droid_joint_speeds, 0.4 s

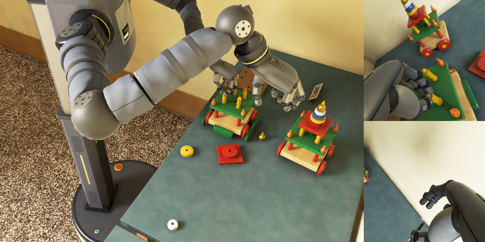R joints 111 66 -84 99 -98 82 -147, 559 -351 536, 0 0 -100, 100 0 0, 48, tips 15 16 124, 23 78 125, 6 79 125, -10 40 66, -21 39 59. L joints 41 39 -74 123 12 -80 69, 450 87 176, 6 -1 -100, -99 15 -7, 2, tips 15 -38 123, 24 -54 125, 7 -56 125, -10 -43 56, -22 -42 51. Torso joints 849. Base. Camera 447 -990 1101, -10 69 -71, 99 15 0

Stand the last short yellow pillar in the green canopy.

[0.00, 0.00, 0.00, 0.00, 0.00, 0.00, 0.00, 0.50, 0.000, 0.000, 0.000, 0.000, 0.000, 0.000, 0.000, 0.000, 0.000, 0.000, 0.000, 0.000, 0.000, 0.000, 0.000, 0.05, 0.01, -0.03, 0.02, 0.03, -0.02, 0.03, 1.00, 0.000, 0.008, 0.004, 0.000, 0.000, 0.000, 0.001, -0.007, 0.004, 0.000, 0.000, 0.000, 0.000, 0.000, 0.000, 0.002, 0.000, 0.000, 0.000]
